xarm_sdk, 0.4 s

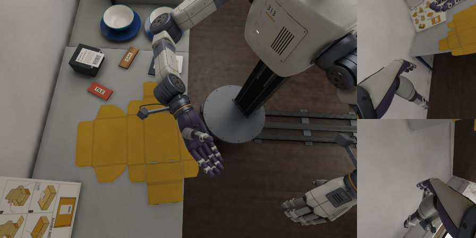R 543 205 1197, -6 83 56, 16 56 -81, 96, tips 15 -12 123, 21 106 124, 4 106 125, -13 107 122, -28 104 102. L 369 428 1088, 0 0 -100, -100 0 0, 96, tips 15 12 123, 21 -106 124, 4 -106 125, -13 -107 122, -28 -104 102. Base. Camera 662 229 1728, -19 -26 -95, -83 55 1
right.set_servo_cartesian([542.7, 204.6, 1197.1, -55.4, -9.8, -2.5])
right.set_gripper_position(850)
right.move_thumb(15.0, -12.1, 123.1)
right.move_index(21.1, 105.7, 124.2)
right.move_middle(4.0, 106.3, 125.3)
right.move_ring(-12.5, 106.7, 121.6)
right.move_little(-28.2, 104.4, 102.2)
left.set_servo_cartesian([369.2, 427.7, 1088.2, -180.0, 0.0, -90.0])
left.set_gripper_position(850)
left.move_thumb(15.0, 12.0, 123.1)
left.move_index(21.1, -105.6, 124.2)
left.move_middle(3.9, -106.2, 125.3)
left.move_ring(-12.6, -106.9, 121.5)
left.move_little(-28.2, -104.4, 102.2)
base.move(0.0, 0.0, 0.0)

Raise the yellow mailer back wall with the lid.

right.set_servo_cartesian([639.1, 139.5, 1178.0, -28.3, 45.6, -9.5])
right.move_thumb(14.9, -12.0, 123.1)
right.move_ring(-12.6, 106.7, 121.6)
left.set_servo_cartesian([369.3, 427.8, 1087.9, -180.0, 0.0, -90.0])
base.move(-0.1, 0.1, 0.0)
